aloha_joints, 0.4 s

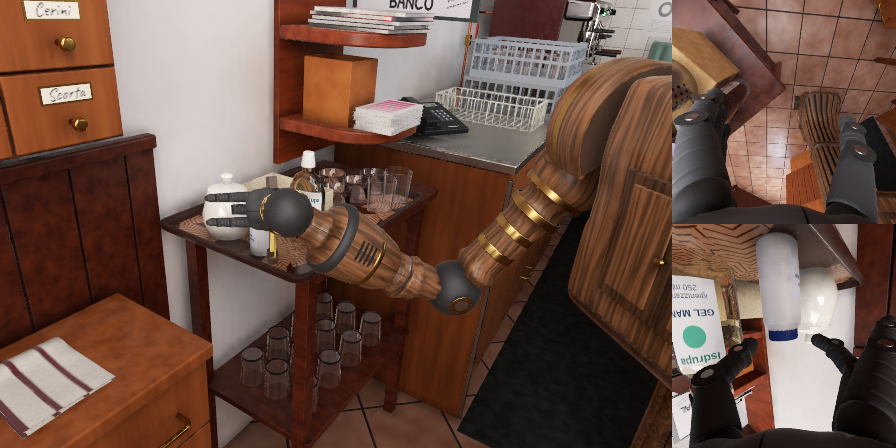R joints 23 12 100 -58 -98 -32, 563 -524 222, 10 -93 -35, 99 10 0, 63, tips 0 -40 145, 23 100 131, 0 40 147, -23 100 132. L joints -13 140 122 -51 55 -65, 435 369 294, 0 0 -100, 0 -100 0, 126, tips 0 76 145, 23 -74 147, 0 -74 147, -23 -74 147. Torso joints 719. Camera 629 377 603, -21 -88 -42, -98 21 6
[-0.227, 2.436, 2.124, -0.887, 0.951, -1.142, 1.00, 0.000, 0.076, 0.145, 0.023, -0.074, 0.147, 0.000, -0.074, 0.147, -0.023, -0.074, 0.147, 0.408, 0.212, 1.745, -1.010, -1.713, -0.563, 0.50, 0.000, -0.040, 0.145, 0.023, 0.100, 0.131, 0.000, 0.040, 0.147, -0.023, 0.100, 0.132, 0.719]

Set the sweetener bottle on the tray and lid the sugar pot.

[-0.227, 2.436, 2.124, -0.887, 0.951, -1.142, 1.00, 0.000, 0.076, 0.145, 0.023, -0.074, 0.147, 0.000, -0.074, 0.147, -0.023, -0.074, 0.147, 0.462, 0.065, 1.816, -1.172, -1.738, -0.694, 0.57, 0.000, -0.046, 0.145, 0.023, 0.103, 0.128, 0.000, 0.044, 0.147, -0.023, 0.103, 0.128, 0.719]
